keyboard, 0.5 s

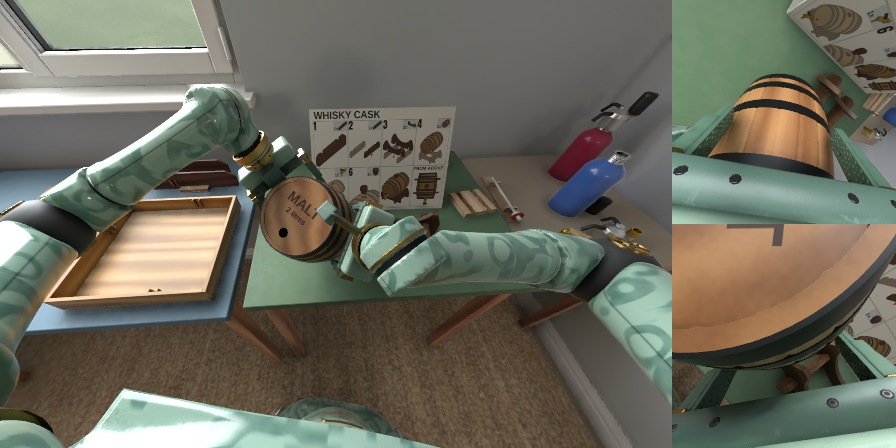R 24 365 274, -24 71 67, 37 -57 74, 110. L -79 340 359, 47 88 6, 80 -46 38, 110. Base. Head 8 50. Camera 1306, 0 77 64, 100 0 0

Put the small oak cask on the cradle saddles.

R> d42 r22 w21 i14 q7 l9 L> d30 r22 w4 i14 q7 l9 x1
